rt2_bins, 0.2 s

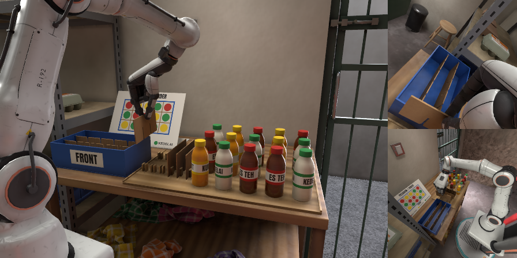R 560 83 190, 1 1 -100, -13 99 1, 0, tips 21 58 176, 23 76 178, 9 63 91, -14 58 81, -31 59 73. Camera -200 -496 379, 86 45 -25, 46 -89 0

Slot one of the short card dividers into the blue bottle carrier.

0 120 164 139 131 127 125 255 128 128 128 128 128 128 128 128 127 128 129 127 128 128 128
